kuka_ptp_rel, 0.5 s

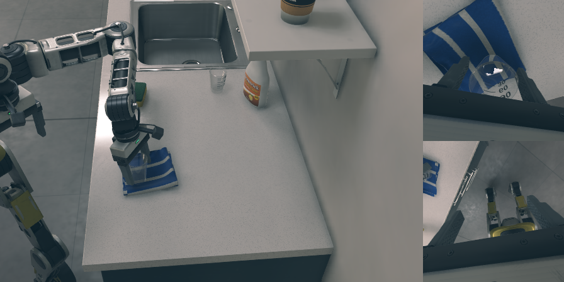R joints 128 7 -89 87 -53 96 -98, 339 41 1182, 0 0 -100, 0 -100 0, 110. L joints 96 68 -99 116 82 -82 63, 425 300 953, 17 4 -98, 25 -97 0, 80. Torso joints 411. Camera 1107 -290 1915, -43 58 -69, 78 63 4

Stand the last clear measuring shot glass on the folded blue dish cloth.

R: PTP_REL {A1 0.00, A2 -0.07, A3 -0.01, A4 -0.08, A5 0.00, A6 0.02, A7 -0.01}
L: PTP_REL {A1 5.31, A2 2.57, A3 4.89, A4 -0.01, A5 6.91, A6 -8.07, A7 -7.42}
